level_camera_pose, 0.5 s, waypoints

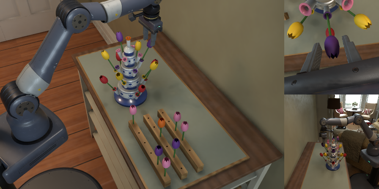R 30 757 1119, -4 100 6, -59 -7 81, 42. Base. Camera 1075, 0 70 71, 100 0 0
R507689530496600506441493581042 B500500500

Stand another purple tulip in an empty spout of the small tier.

R512681510496600505441493581046
